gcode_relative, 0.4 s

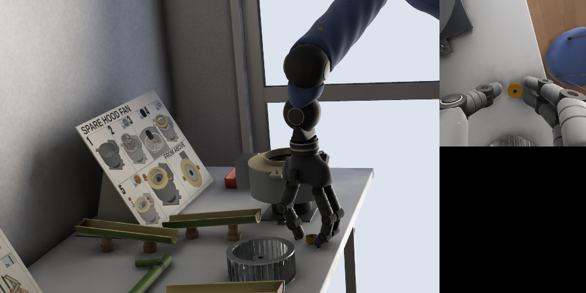R 611 -107 822, 0 -1 -100, -98 22 0, 35, tips 0 -30 176, 15 27 178, -15 29 178. Base. Camera 38 1237 1412, 48 -84 -26, -87 -48 -9

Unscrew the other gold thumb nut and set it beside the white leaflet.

G91 G1 X3.0 Y-6.8 Z60.8 A3.2 B-9.4 C-14.3 S23.7
M100 (thumb) 0.0 7.1 -1.5
M100 (index) 0.0 -4.7 -0.9
M100 (middle) 0.0 -5.1 -1.2
